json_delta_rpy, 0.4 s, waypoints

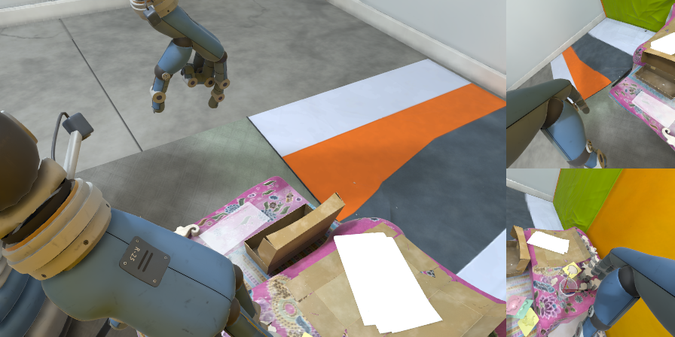R 687 -81 251, 0 0 -100, 100 0 0, 154, tips 26 -17 196, 37 167 198, 7 168 200, -22 168 194. L 499 432 229, -19 -12 -97, -70 -68 22, 75, tips 27 -6 198, 26 -143 200, 11 -70 119, -18 -65 107. Camera 788 -278 741, -13 72 -69, 97 23 5

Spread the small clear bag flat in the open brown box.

{"right": {"position": {"x": 0.0, "y": 0.1, "z": -0.1}, "rotation": {"roll": 0.1, "pitch": 0.0, "yaw": 0.0}}, "left": {"position": {"x": 29.9, "y": -35.2, "z": -50.3}, "rotation": {"roll": -1.9, "pitch": 7.3, "yaw": 28.8}, "thumb": {"thumb_x": -0.1, "thumb_y": 0.4, "thumb_z": 0.0}, "index": {"index_x": 0.1, "index_y": -0.8, "index_z": 0.0}, "middle": {"middle_x": 0.0, "middle_y": 0.0, "middle_z": 0.2}, "ring": {"ring_x": 0.0, "ring_y": 0.0, "ring_z": 0.4}}}
